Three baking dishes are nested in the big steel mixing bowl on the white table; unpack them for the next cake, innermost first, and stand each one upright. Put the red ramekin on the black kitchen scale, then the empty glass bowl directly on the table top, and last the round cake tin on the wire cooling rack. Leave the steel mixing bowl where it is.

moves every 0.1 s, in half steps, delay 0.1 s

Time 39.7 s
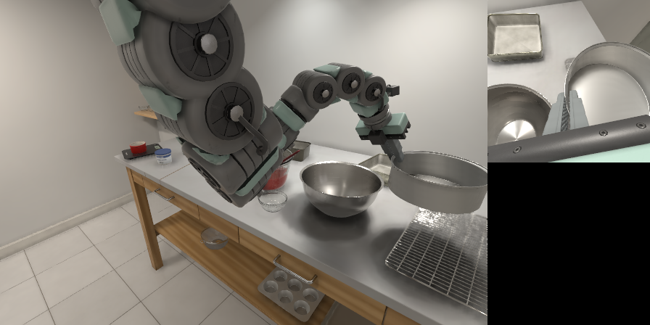C523 R608574411558579518558476422007e516541390

R581532441497518497500
R565556453497514497500
R537580470499510499500
R518592487
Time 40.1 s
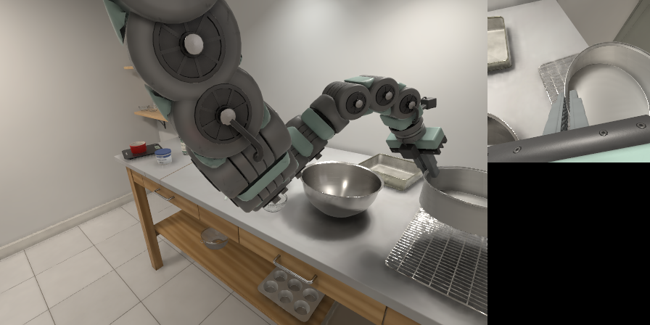C523 R624583400560579511548476416007e530545383

R502596496
R499588501
R496568501
R496548501
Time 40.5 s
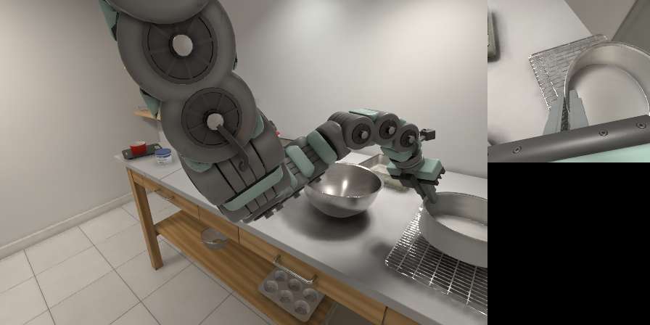C523 R626602399560579511547476415007e530556377

R497530503
R497520503
R499510501
hold
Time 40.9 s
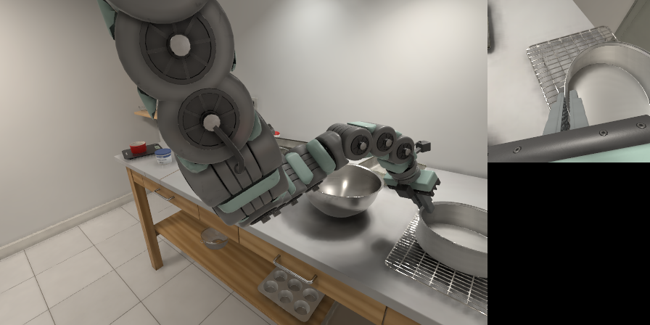C523 R625608399561579510547475415007e529560376

hold
R500498500499500499500
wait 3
R500500500500500500519
hold
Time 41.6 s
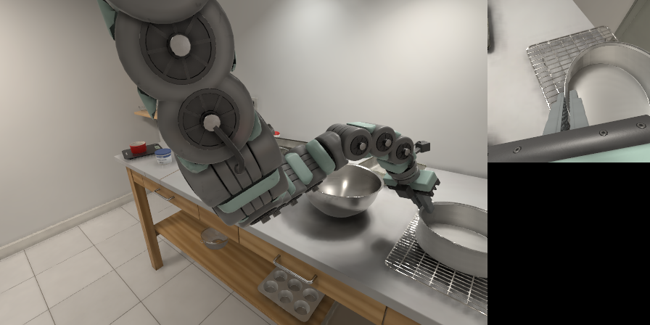C523 R625608399561579510547475415007e529560376

hold
hold
hold
hold
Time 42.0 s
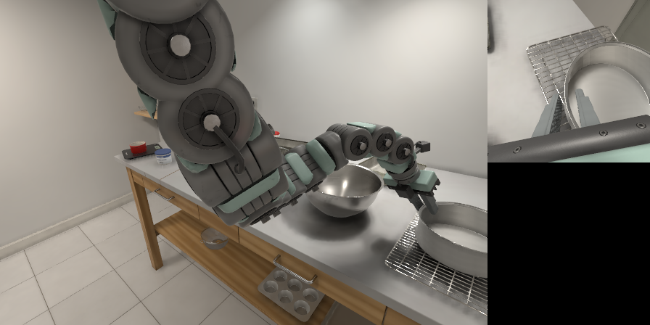C523 R625608399561579510547475415026e529560376

R499494499501500501503
R494482500
R492462500501500501511
R489440499
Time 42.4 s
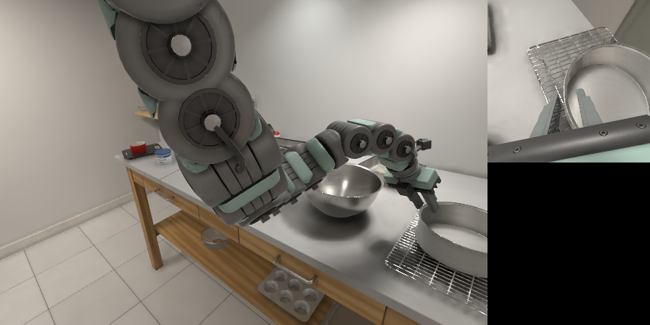C523 R624605399560579511547476415033e528559376

R489422497499500501528
R489408494
R489406494499500501539
R492412491
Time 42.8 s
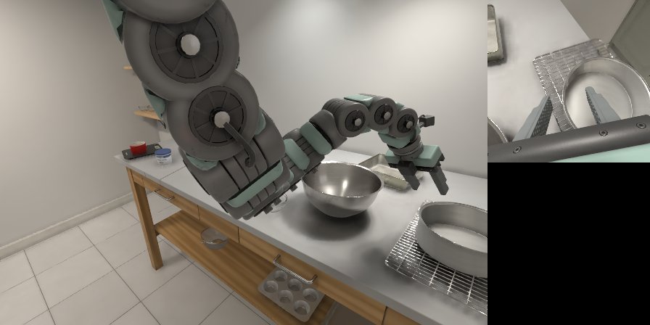C523 R622588398560579511548476415062e528552380

R495426494499502501529
R498446494
R496468496
hold
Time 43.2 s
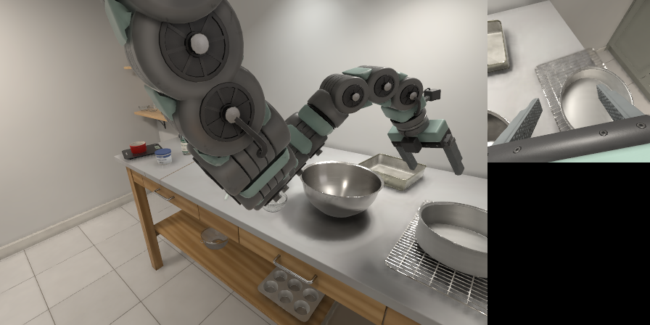C523 R621574397560579510547476415095e529543383

hold
R500500500
hold
hold
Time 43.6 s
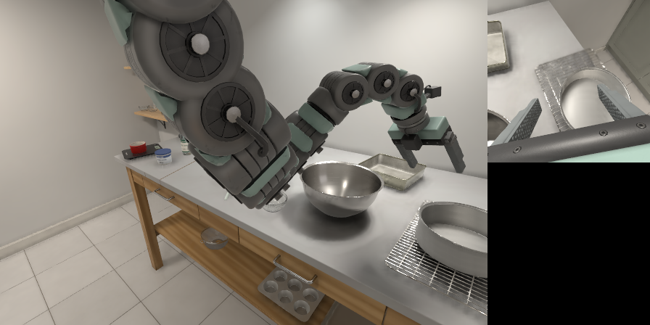C523 R621573397560579510547476415095e530542383

hold
hold
hold
hold
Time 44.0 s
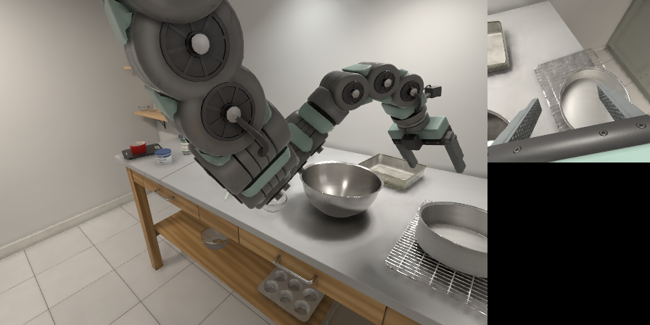C523 R621573397560579510547476415095e530542384

done
